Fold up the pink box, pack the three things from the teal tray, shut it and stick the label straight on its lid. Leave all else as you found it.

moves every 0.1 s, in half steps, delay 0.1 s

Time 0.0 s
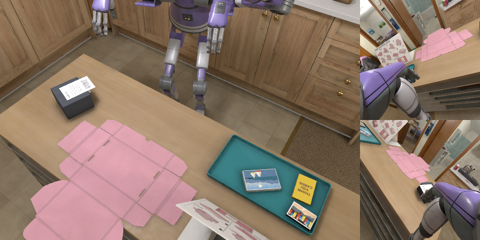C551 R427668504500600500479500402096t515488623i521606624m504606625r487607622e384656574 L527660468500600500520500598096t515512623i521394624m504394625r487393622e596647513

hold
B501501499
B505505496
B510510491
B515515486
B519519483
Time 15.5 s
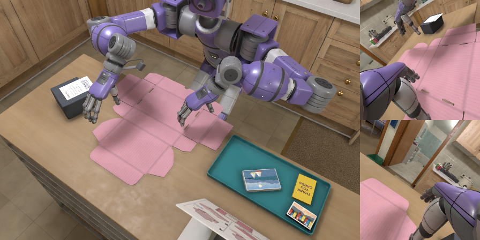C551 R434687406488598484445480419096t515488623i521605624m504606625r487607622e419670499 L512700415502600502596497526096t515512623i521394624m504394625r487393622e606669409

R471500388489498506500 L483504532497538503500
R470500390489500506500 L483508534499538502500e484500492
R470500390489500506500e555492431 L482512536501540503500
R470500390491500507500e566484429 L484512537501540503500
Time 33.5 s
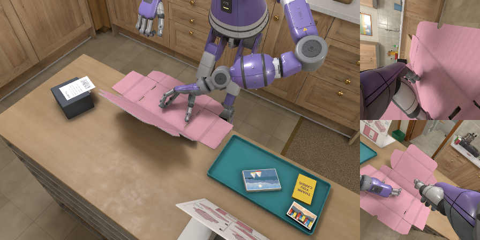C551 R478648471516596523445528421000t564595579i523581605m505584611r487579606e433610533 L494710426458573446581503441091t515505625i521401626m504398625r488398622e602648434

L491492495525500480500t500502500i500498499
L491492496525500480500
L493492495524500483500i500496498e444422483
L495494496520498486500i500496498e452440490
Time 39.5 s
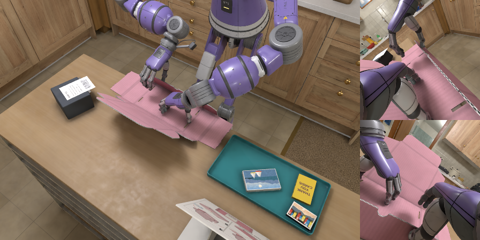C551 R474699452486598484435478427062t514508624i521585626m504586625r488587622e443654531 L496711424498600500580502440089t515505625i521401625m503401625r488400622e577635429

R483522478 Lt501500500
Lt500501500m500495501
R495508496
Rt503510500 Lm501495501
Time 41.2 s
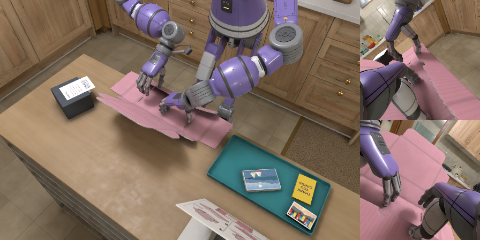C551 R472700449487598485435480427055t518515624i521585626m504586625r488587622e443653530 L496711424498600500580502440090t516506624i521401625m504401625r488400622e577635429

R535500531506498496500t501489502i500508500 Lt499501501
R531518510520492486500t499488501
R523528492528490479500t498490499e505492481
R520530486528490477500t498492499
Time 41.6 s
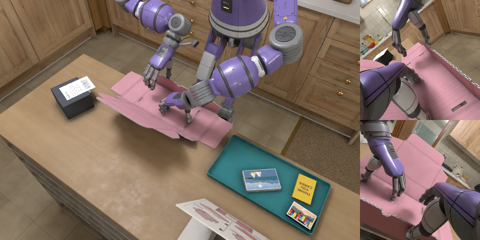C551 R479699455491599490436486424075t519506626i521596626m504596625r488596622e443655531 L495711424498600500580502440089t515505625i521401625m504401625r488400622e577635429

R516542491522492483500t497494499
R508556495513496490500t497497499
R503556499 Lt499501499
R499546497501500498500t498501499
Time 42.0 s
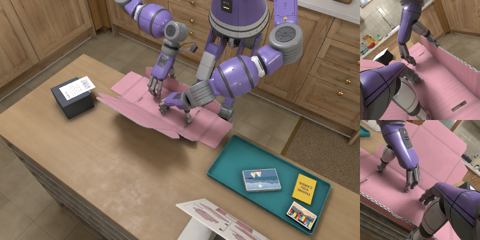C551 R483707454503600505440506420084t516497625i521596626m504596625r488597622e445655528 L495711424498600500580502440089t515505625i521401625m504401625r488400622e577635429

R498530499 L506498502e495482496
L506464502e505462491
R499526504t500502500m501503501 L518434486501496503500m501498501e539458489
Rm501504502 L543424467508490514500t500499500m499504499e574470492
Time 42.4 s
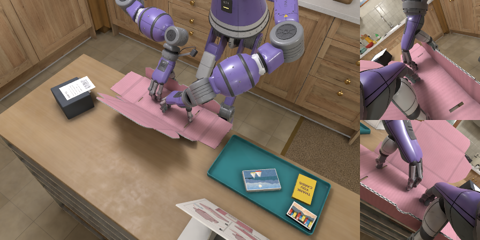C551 R483711453503600502440503420083t514497624i521595626m503593624r488597622e446658529 L497709425500600500580500440093t514506624i521401625m505396626r488400622e578632428

L567442453515484521500m499505499e597494499
Rt500501501m502506502 L575460445518482526500e601512509
Ri500501499 L570474437518478526500e587520514
Ri500502499m502507502 L556480427515472523500e567516515
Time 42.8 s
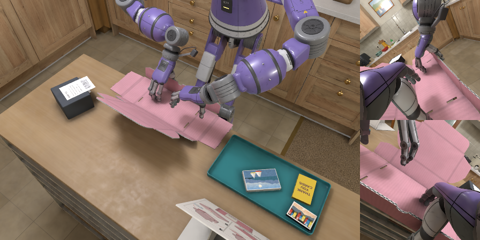C551 R483711453502600502440503420081t514498624i521595626m503593624r488597622e446658529 L508696417486599507584516449089t515505624i521401625m504400625r488400622e595629428

L533492425509468516500e537514510
Rt501501500i500501500m502508502 L511500421505464510500e515516506
Ri500499500m502509502 L494508421502462505500e497520503
L488514420502460501500
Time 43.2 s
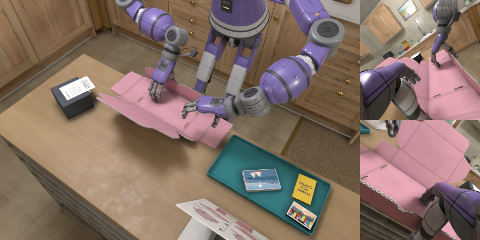C551 R483711453502600502440503420082t515498625i521597625m504593624r488597622e446658529 L515692402471595509590530470089t515505624i521401625m504401625r488400622e605632430

Rm502510502 L481534426500468500500
Rm502511502 L478560436500480500500
L480568458498494499500
Rm501512502 L487560478498504499500e443546510
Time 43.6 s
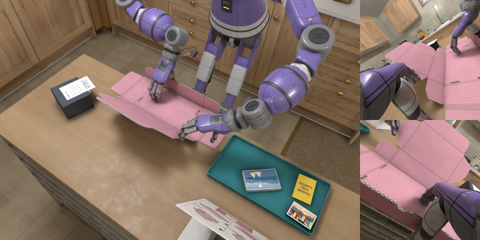C551 R483711454502600502439503420081t515498624i521596625m504593624r488597622e446658529 L513699387469595503595531491089t515505624i521401625m504401625r488400622e598638430

L492540493e462534509
Rm501513502 Le488514504
Rt500499500m502514502
L499502497
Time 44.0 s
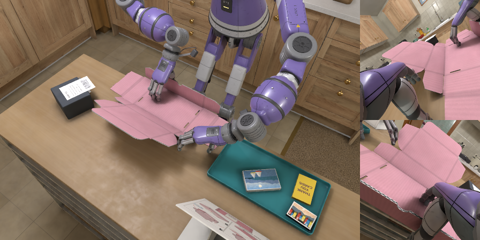C551 R483711453502600502440503420081t515498624i521596625m504593624r488597622e446657529 L511707385469595503594531489089t515505624i521401625m504401625r488400622e590645431

Rm502514502
hold
L498504495
Rm502515502 L497506492
hold
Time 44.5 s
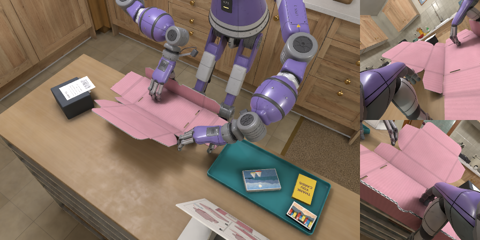C551 R483711454501600502439502420082t515497624i521596625m504594625r488597622e446657529 L511707385469595503594531489089t515505624i521401625m504401625r488400622e590645431

Rt500501500
Rm502516501
hold
R497526501509498493500
Rm502517500
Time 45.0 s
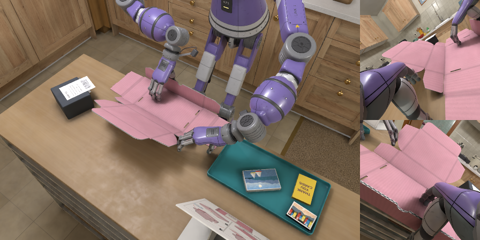C551 R483710454501600502439502420081t515498624i521596625m504594625r488597622e446657529 L511707384469595503594531489089t515505624i521401625m504401625r488400622e589645431

hold
Rm502518500
hold
Rm502519500
hold
hold
Rm502520499
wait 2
R498526499m502520499
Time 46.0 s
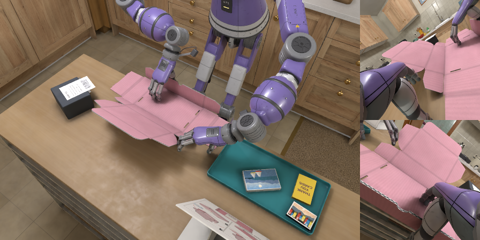C551 R483711454502600502440503420082t515498624i521596625m504595625r488597622e446657529 L511707384469595503594531489089t515505624i521401625m504401625r488400622e589645431

hold
Rm501516500
hold
Rm501515500
hold
Rm501514501
hold
Rm501513501
Rt500499500
Rm501513501
Rm501512501
hold
Rt500501500
Rm502511501
hold
Rm502511502
hold
Rm501511502
Rm501511501
